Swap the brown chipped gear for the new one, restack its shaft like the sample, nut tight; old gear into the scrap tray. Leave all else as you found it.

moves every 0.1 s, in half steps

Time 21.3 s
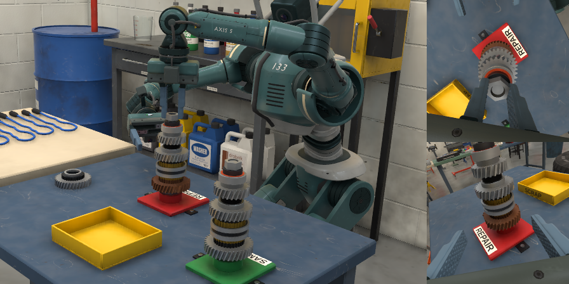C516 R471613609534526410406500465090e459602734 L479588583500600500600500504026e553543581

L498500501502384499500
L498500501502394499500
L498500501502410499511e500486510
L498500501503446500500
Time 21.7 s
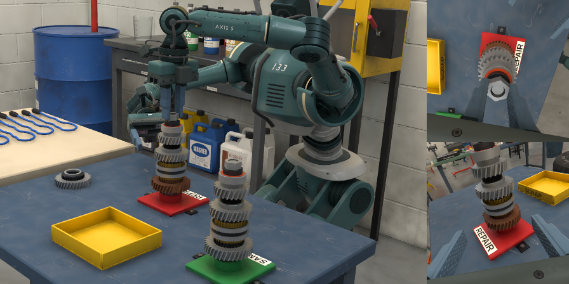C516 R471613609534526410406500465090e459602734 L478588583500600500570501571029e554540583

L498500501502478499500
hold
hold
hold
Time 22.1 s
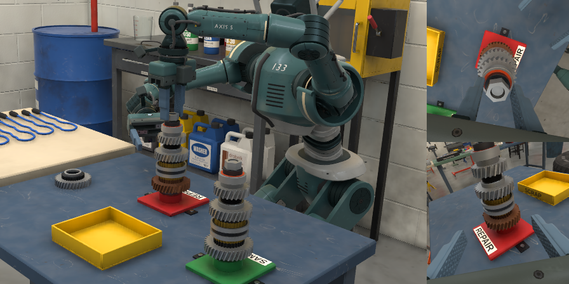C516 R471613609534526410406500465090e459602734 L478588583500600500563500578037e553539583

L500500500500536500500
L500500500501574502500
L502500499501600502500e500514490
L502500499498610501500
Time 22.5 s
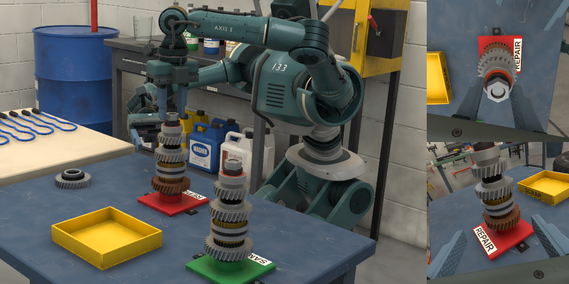C516 R471613609534526410406500465090e459602734 L478588583500600501585500552037e553541582

L500500500498614501500
L500500500500616500500e497514492
L500500497501616502500
L500500500500616503500
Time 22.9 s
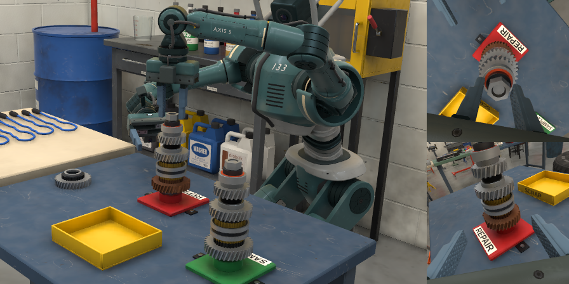C516 R471613609534526410406500465090e459602734 L478588583500600500593500464037e553544580

L500500500498618501500e498512494
L500500500498616501500
L500500500500616500500
L500502500500616500500e496512495
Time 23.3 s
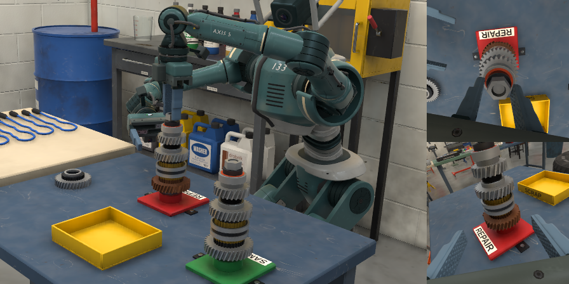C516 R471613609534526409406500465090e459602734 L478588583500600500535500406037e552548578

L500500500500614500500
L500498500500616503500e499508496
L502500499500616503500
L500500500498616501500
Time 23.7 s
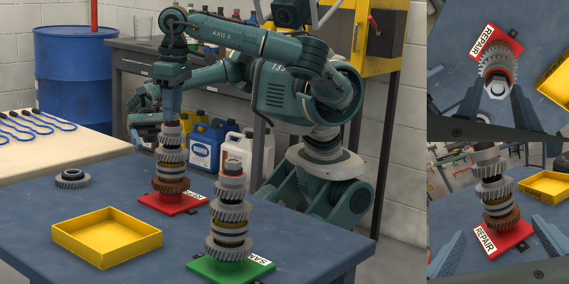C516 R471613609534526410406500465090e459602734 L478588583500600500454500411037e552550577

L500500500498616501500e498510497
L500502500500616500500
L500500500500616500500e496508498
L500500500500616500500
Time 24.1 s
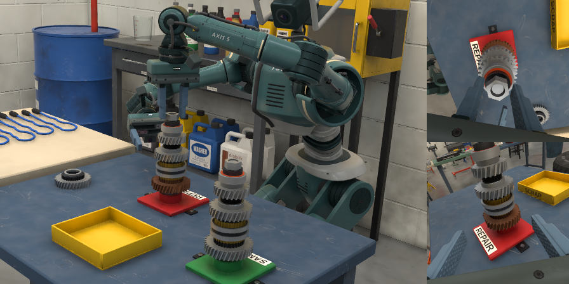C516 R471613609534526410406500465090e459602734 L478588583500600500404500474037e551552577

L500500500500616503500e499508496
L500500500500616503500
L500500500500616503500
L498500501500616500500e494508499
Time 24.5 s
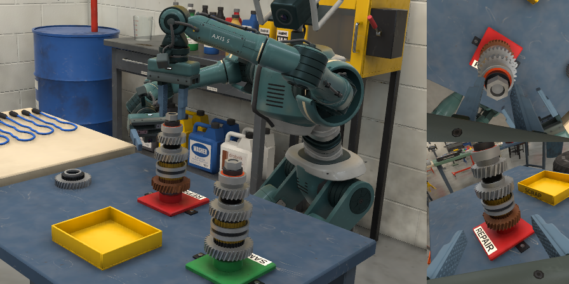C516 R471613609534526410406500465090e459602734 L478588583499600500416499554037e551555576

L500500500500606500500
L500500500498590501500
L500502500498554501500
L500500500500520500500
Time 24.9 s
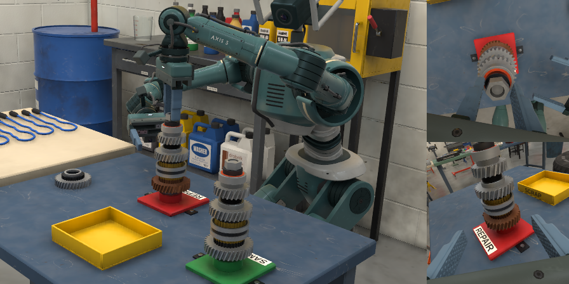C516 R471613609534526410406500465090e459602734 L478588583499600500463500593037e550556575

hold
L500500500500500500463
hold
hold
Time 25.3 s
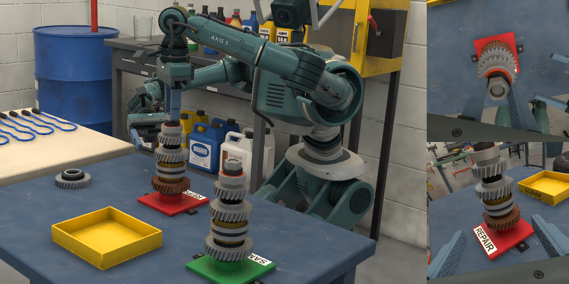C516 R471613609534526410406500465090e459602734 L478588583500600500464500593030e550556575

hold
hold
hold
L500500500500464500500e504490502
L500500500502426499500
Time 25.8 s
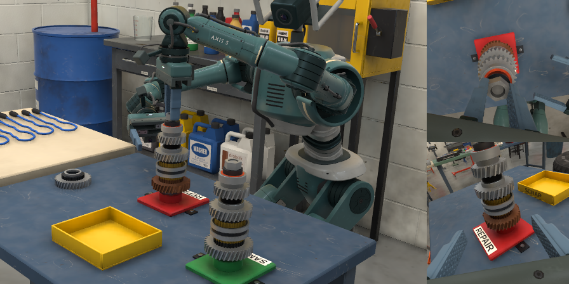C516 R471613609534526410406500465090e459602734 L478588583500600500456500590026e550556576

L498500501502402499500
L498500501502390499500e502490503
L498500501502384499500
L498500501502384499500
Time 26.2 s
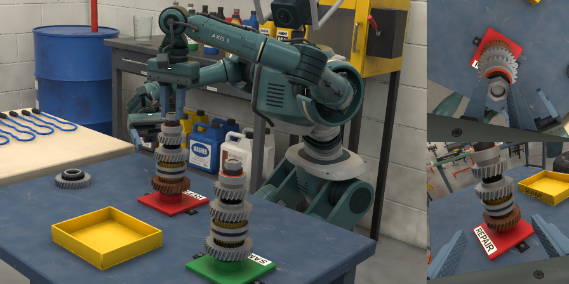C516 R471613609534526410406500465090e459602734 L478588583500600499406500535026e551554576

L498500501502386499500e504490505
L498500501500384500500
L498500501502382499500
L498500501502382499500e501488504
